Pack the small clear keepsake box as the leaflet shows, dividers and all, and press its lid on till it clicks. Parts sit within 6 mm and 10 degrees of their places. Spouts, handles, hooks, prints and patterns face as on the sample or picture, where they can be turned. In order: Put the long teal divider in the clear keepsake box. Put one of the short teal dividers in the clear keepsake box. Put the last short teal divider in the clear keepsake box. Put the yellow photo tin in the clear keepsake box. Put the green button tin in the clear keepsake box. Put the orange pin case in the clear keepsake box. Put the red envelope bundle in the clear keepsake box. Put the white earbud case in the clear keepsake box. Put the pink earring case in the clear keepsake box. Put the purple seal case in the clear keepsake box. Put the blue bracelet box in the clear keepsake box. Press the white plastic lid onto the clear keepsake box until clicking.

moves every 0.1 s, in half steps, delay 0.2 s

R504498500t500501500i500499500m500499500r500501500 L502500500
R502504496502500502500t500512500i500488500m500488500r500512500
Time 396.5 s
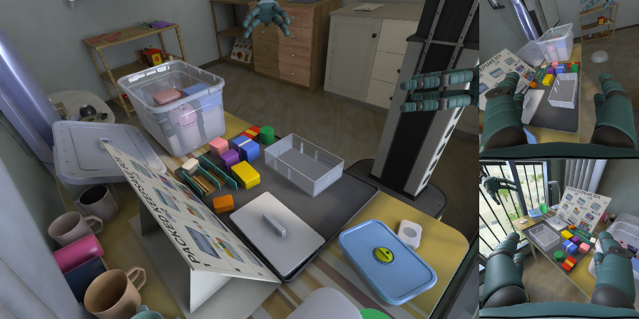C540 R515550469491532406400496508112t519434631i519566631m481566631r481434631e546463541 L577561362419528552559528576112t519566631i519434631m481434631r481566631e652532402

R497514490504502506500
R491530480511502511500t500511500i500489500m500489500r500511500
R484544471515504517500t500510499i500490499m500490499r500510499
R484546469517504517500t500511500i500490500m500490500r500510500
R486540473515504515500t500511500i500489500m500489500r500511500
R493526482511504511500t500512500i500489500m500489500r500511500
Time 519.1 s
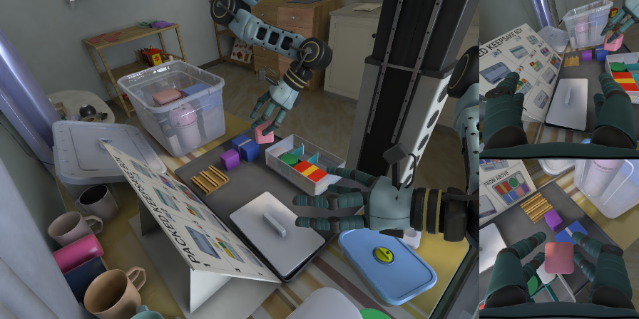C540 R507596402435576492488500599036t519474631i519526631m481529631r481470631e490534458 L527585323419528552559528576112t519566631i519434631m481434631r481566631e607557361

R575506476500452500500m500483496r500517496
R575506478500452500500
R575506478500454500500m500482495r500518495
R571508478500456498500
R557506481500464498500m500481495r500519495
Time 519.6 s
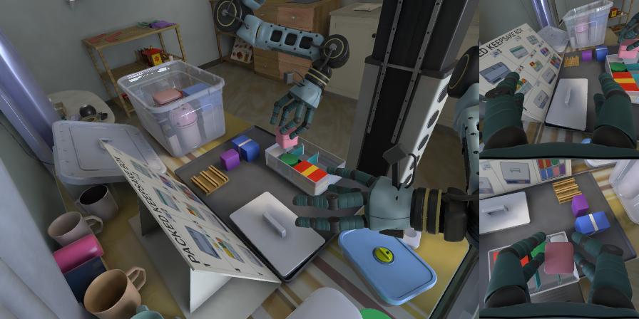C540 R523597396441576471455500589036t519474631i519526631m481529631r481471631e493537451 L527585323419528552559528576112t519566631i519434631m481434631r481566631e607557361

R541504486500472498500
R524502493500484500500m500480495r500520495
R512500499m500480494r500520494
Rm500479494r500521494
hold
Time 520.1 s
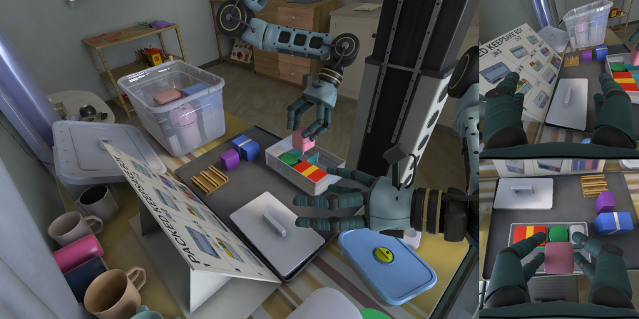C540 R532598393448576460439500579036t519474631i519526631m481529631r481471631e494538448 L527585323419528552559528576112t519566631i519434631m481434631r481566631e607557361

Rm500478494r500522494
Rt500495500i500505500m500483495r500517495
R500500498504500500500
R500500494508502500500
R500502494508502500500m500484495r500516495
R502506498
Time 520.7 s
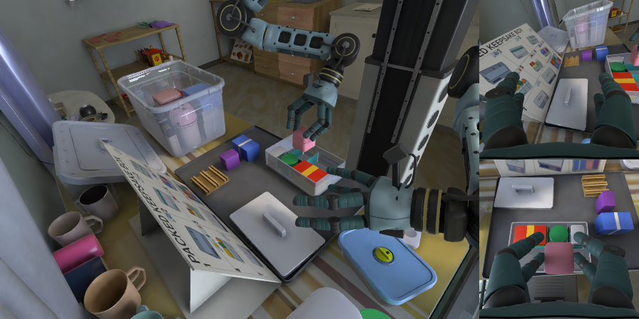C540 R531598393448577462439498579045t519469631i519530631m481529631r481471631e494538447 L527585323419528552559528576112t519566631i519434631m481434631r481566631e607557361

R502512500
R502514502m500485496r500515496
R504516504
R506518506
R506526506m500486496r500514496
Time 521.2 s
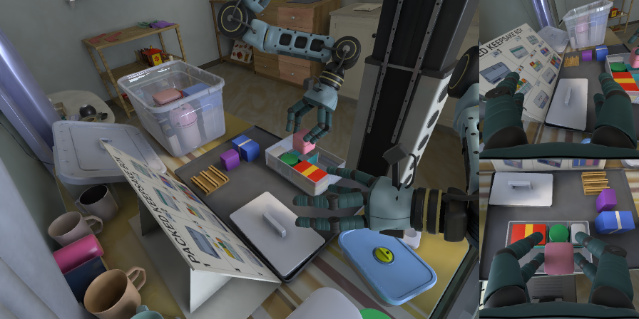C540 R532601392448577464439497579046t519469631i519531631m481529631r481471631e495539446 L527585323419528552559528576112t519566631i519434631m481434631r481566631e607557361

R504536504m500486497
R502544502r500514497
R500548500m500487497r500513497
R500542500
R502532502
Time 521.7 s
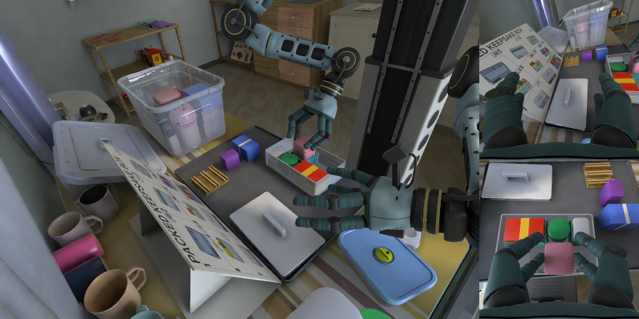C540 R532608393448577464439497579046t519469631i519531631m481530631r481470630e497541446 L527585323419528552559528576112t519566631i519434631m481434631r481566631e607557361

R502518502m500488498r500512498
hold
hold
hold
Rt500494500i500506500m500494499r500506499
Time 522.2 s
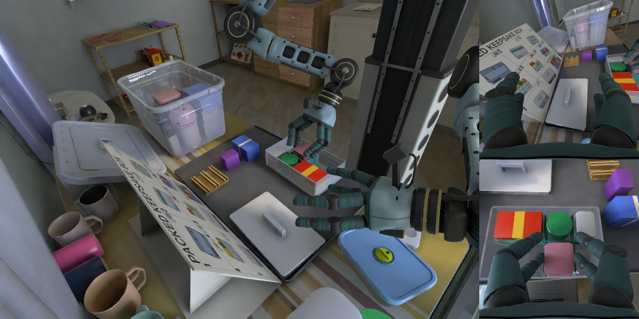C540 R532613393448577464439497579046t519469631i519531631m481530631r481470631e498542446 L527585323419528552559528576112t519566631i519434631m481434631r481566631e607557361

Rm500496499r500504499
Rm500498499r500502500
Rm500499499r500501500
Rm500500499r500501500
Rm500501500r500499500
Rm500502500r500498500
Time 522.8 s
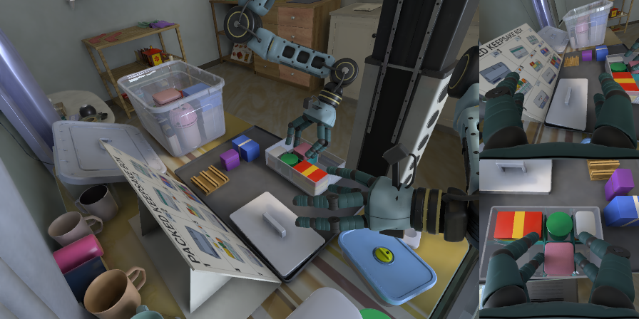C540 R532613393448578464439497579057t519463631i519536631m481531630r481469631e498542446 L527585323419528552559528576112t519566631i519434631m481434631r481566631e607557361

Rm500502501r500497500
Rm500504501r500496500
Rm500504501r500495500
Rm500504500
hold
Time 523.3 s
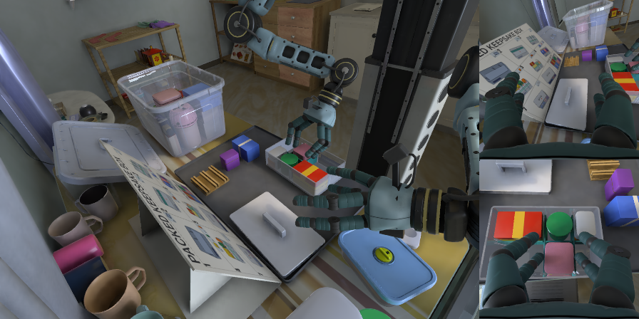C540 R532613393448578464439497579057t519463631i519537631m481535631r481466631e498542446 L527585323419528552559528576112t519566631i519434631m481434631r481566631e607557361

hold
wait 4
R502488502
R502476502
R500466502
R500466500
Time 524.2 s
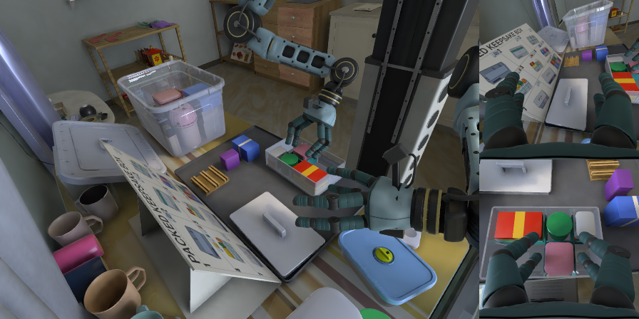C540 R532611393448578464439497579057t519463631i519537631m481537631r481463631e498541446 L527585323419528552559528576112t519566631i519434631m481434631r481566631e607557361

R500476500
hold
hold
hold
R502484502t500505500i500495500m500495500r500505500
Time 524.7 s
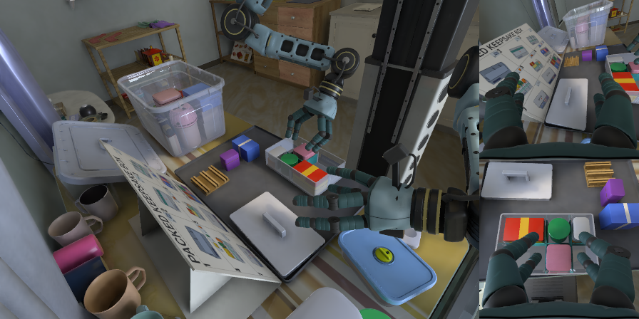C540 R532607393448578464439497579057t519463631i519537631m481537631r481463631e496540446 L527585323419528552559528576112t519566631i519434631m481434631r481566631e607557361

R496470502
R466468502t500505500i500495500m500495500r500505500
R428480504t500502500
R398496508498500500500t500506499i500492499m500492499r500508499
R382504509t500502500i500497500m500497500r500503500
R376506509496502500500t499500500i500500501m500499500r500500501
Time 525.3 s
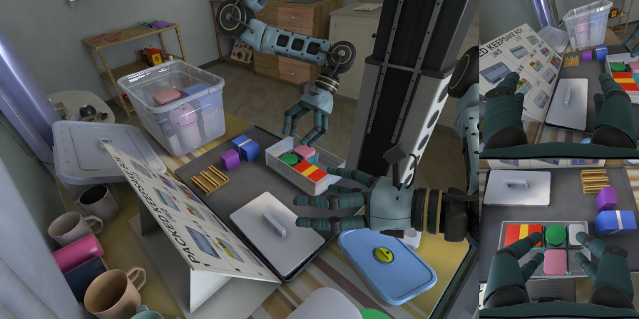C540 R523602393449578463439497579046t519469631i519531631m481532631r481469631e490534451 L527585323419527552559528576112t519566631i519434631m481434631r481566631e607557361

R374506507t500498500i500503500
R374506507i500502500r500498500
R376506507498502500500
R378506509
R386504508
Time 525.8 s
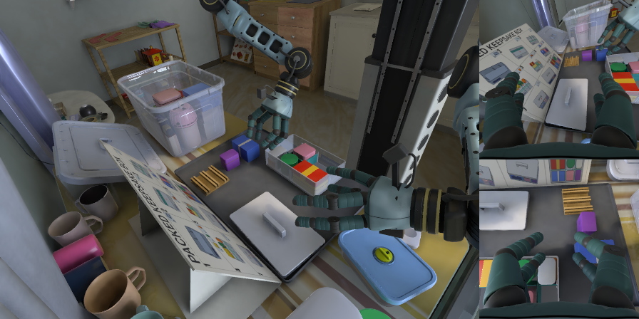C540 R496604395448577463440499580045t519469631i519531631m481530631r481469631e481520463 L527585323419528552559528576112t519566631i519434631m481434631r481566631e607557361

R408504507498500500500
R434502504
R464500502498500500500
hold
R498498500
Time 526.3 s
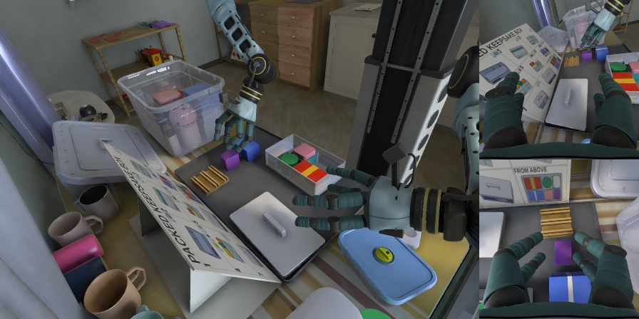C540 R478605396448577462440500580045t519469631i519531631m481530631r481469631e480513469 L527585324419528552559528576112t519566631i519434631m481434631r481566631e607557361

hold
hold
R502510500
R502524502
R502536502
R502540502500502500500
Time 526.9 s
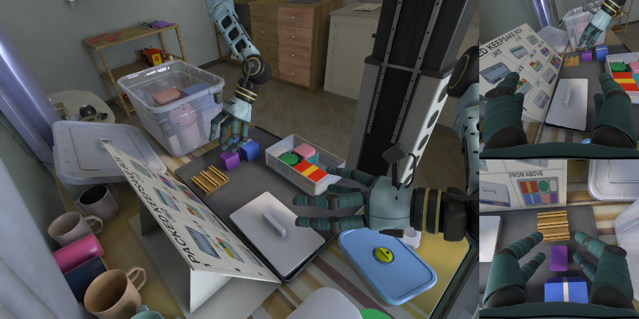C540 R476606396448577462440500580045t519469631i519531631m481530631r481469631e480514468 L527585324419528552559528576112t519566631i519434631m481434631r481566631e607557361

R502536502
R504530500
hold
hold
hold
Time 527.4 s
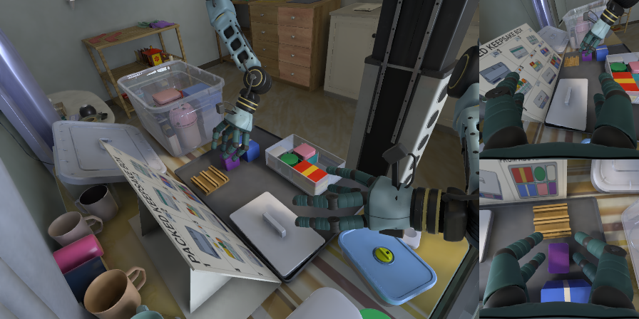C540 R476614396448577462441500581045t519469631i519531631m481530631r481469631e481518465 L527585323419528552559528576112t519566631i519434631m481434631r481566631e607557361

hold
Rt500511500i500490500m500490500r500511500
Rt500503500i500495500m500495500r500505500
Rt500503500
Rt500504500i500495500m500499500r500505500
Rt500503499i500496499m500496499r500504499
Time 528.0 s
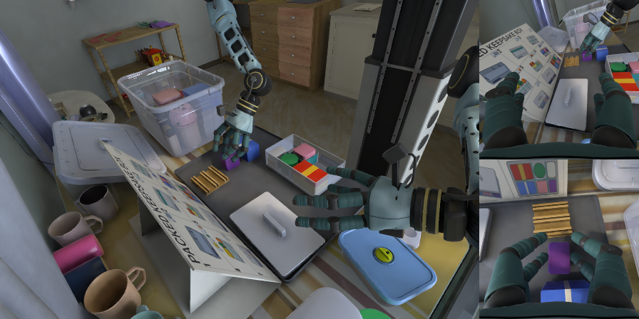C540 R477614396448577462441500581035t519474631i519525631m481525631r481475631e481518465 L527585323419528552559528576112t519566631i519434631m481434631r481566631e607557361

Rt500507498i500490497m500489497r500511497
Rt500509497i500486495m500483495r500516495
Ri500487496m500483495
hold
Ri500496499
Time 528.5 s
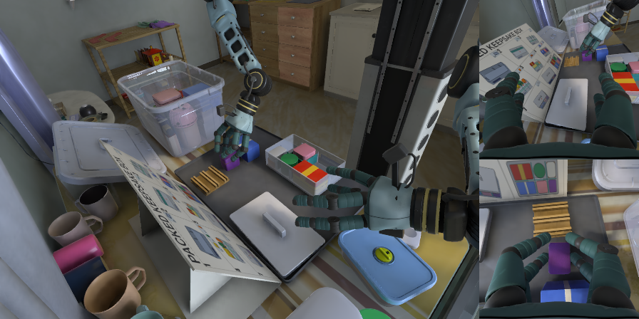C540 R477614396448577462441500581012t519484628i519512627m481524631r481477631e481518465 L527585323419528552559528576112t519566631i519434631m481434631r481566631e607557361

Ri500499500
Rt500499501i500501501m500486496r500514496
R502490502t500498501i500502501m500487496r500513496
R502474502i500503501r500512497
R502448502t500498501i500503501m500488497r500511497
R506420500i500503501m500489497
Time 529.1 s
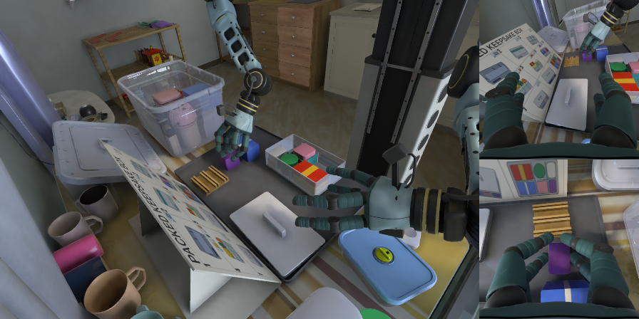C540 R477613396448577462441500581010t519484629i519510627m481523631r481477631e481517466 L527585323419528552559528576112t519566631i519434631m481434631r481566631e607557361

R528410502r500511497
R567420508500498500500t500499500
R603444514i500501500
R625466515r500510497
R635482517500498500500t500501500i500499500m500488497r500512497
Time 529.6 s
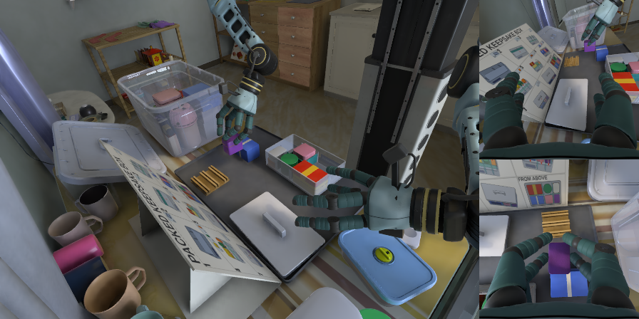C540 R485597398449577462440500580014t519483629i519513628m481524631r481477631e480512472 L527585324419528552559528576112t519566631i519434631m481434631r481566631e607557361

R639488516t500502499i500497499m500486496r500514496
R639492518t500503499i500496499m500485496r500515496
R635496517500498500500t500502499i500497499
R615506516t500501500i500499500m500486496r500514496
R579522510t500499500i500502500m500488496r500512496
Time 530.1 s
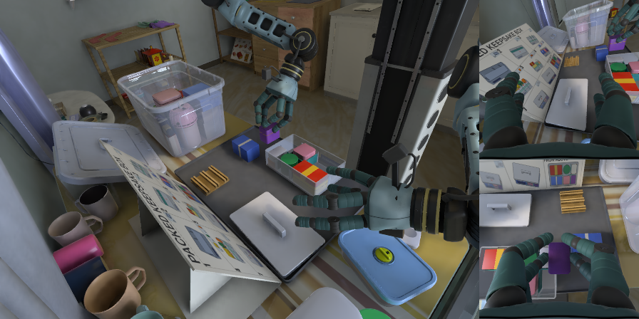C540 R517594401449577461439500580009t519485628i519510627m481523631r481477631e484524464 L527585323419528552559528576112t519566631i519434631m481434631r481566631e607557361

R542526506t500498501i500503501m500489497r500511497
R518520503t500497501i500504501m500490497r500510497
hold
Rt500499500i500501500m500489497r500511497
Rt500501499i500499499m500488496r500513496
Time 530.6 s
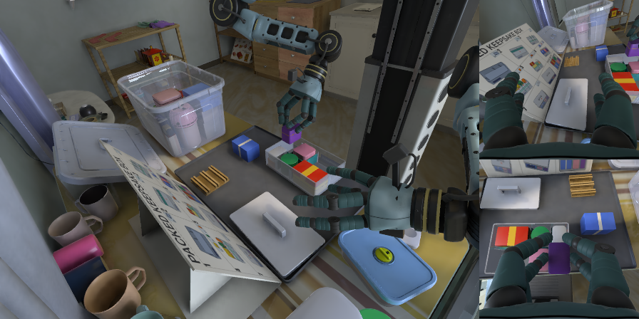C540 R524598402449577461439500579014t519483629i519513628m481524631r481476631e489532459 L527585323419528552559528576112t519566631i519434631m481434631r481566631e607557361

Rt500503499i500496499m500486496r500514496
R500502500t500502499i500498499m500487496r500513496
R500508498t500498501i500503501m500492498r500509498
R500512498500498500500t500494502i500509503m500497500r500503500
R502514500t500494503i500511504m500499501r500501501
R502516504m500498500r500502500
R502518508t500498501
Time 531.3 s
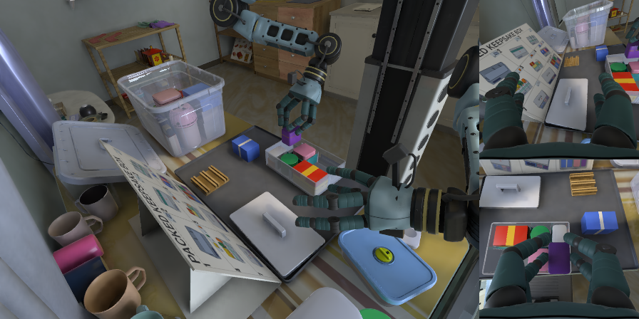C540 R524600402450577461439500579024t519479631i519519630m481525632r481475632e489532458 L527585323419528552559528576112t519566631i519434631m481434631r481566631e607557361

R503522510m500497499r500504499
R502528506m500496499
R502530504r500504499
R502528500m500495499r500505499
R502520500
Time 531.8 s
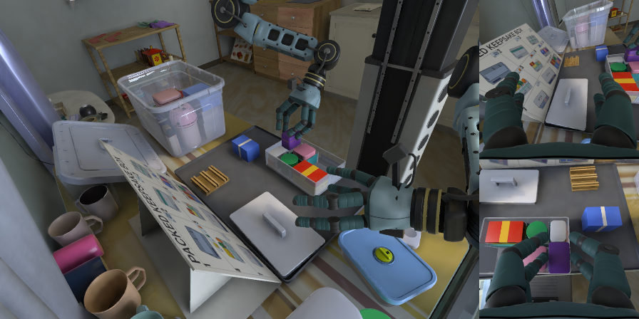C540 R524605403450577461438500579028t519478631i519522631m481524631r481476632e490534459 L527585323419528552559528576112t519566631i519434631m481434631r481566631e607557361

Rr500505498
R502504502m500494499r500506498
hold
hold
Rm500493499r500506499
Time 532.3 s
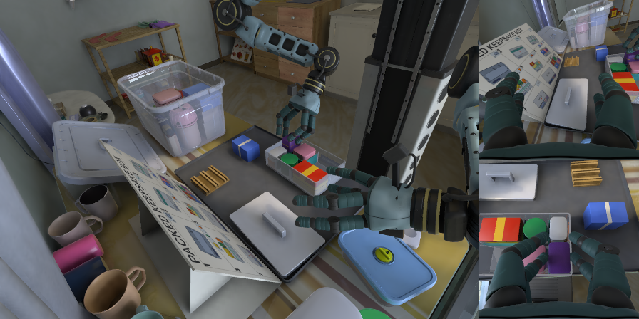C540 R524608403450577461438500579028t519478631i519522631m481524632r481476631e491535458 L527585323419528552559528576112t519566631i519434631m481434631r481566631e607557361

Rt500488500i500512500m500506499r500494499
Rt500485500i500515500m500511499r500488499
Rm500513499r500486499
Rr500490500
Rm500505500
Rr500499501
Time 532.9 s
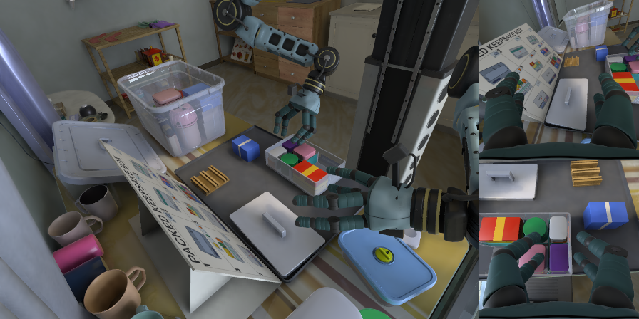C540 R524608403450577461438500579056t519464631i519536631m481535631r481464630e491535458 L527585323419528552559528576112t519566631i519434631m481434631r481566631e607557361

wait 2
R500482500t500488500i500512500m500512500r500488500
R494468502t500484500i500516500m500516500r500484500
R462468508i500515500
R425482514
R393496520
